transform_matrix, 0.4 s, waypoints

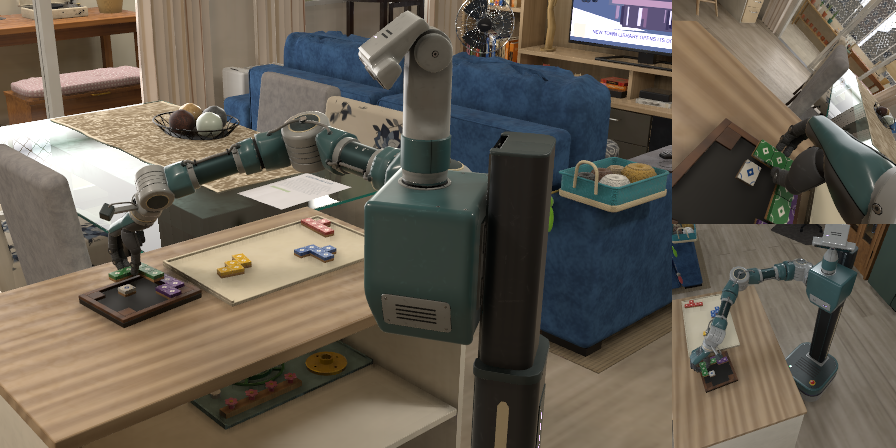R 745 -220 56, -1 -2 -100, 92 -40 -1, 23, tips 15 27 124, 23 65 125, 6 65 126, -10 42 56, -22 42 51. Base. Camera -241 1220 788, 32 -88 -35, -94 -34 0
matrix: 0.397 0.918 -0.015 0.745 0.918 -0.397 -0.019 -0.220 -0.023 -0.006 -1.000 0.056; gripper: 0.023; thumb: 0.015 0.027 0.124; index: 0.023 0.065 0.125; middle: 0.006 0.065 0.126; ring: -0.010 0.042 0.056; little: -0.022 0.042 0.051
base: 0.000 0.000 0.000

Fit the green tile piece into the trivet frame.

matrix: 0.397 0.918 -0.013 0.744 0.918 -0.397 -0.018 -0.220 -0.022 -0.005 -1.000 0.052; gripper: 0.008; thumb: 0.016 0.039 0.121; index: 0.023 0.061 0.124; middle: 0.006 0.058 0.123; ring: -0.011 0.042 0.056; little: -0.021 0.041 0.051
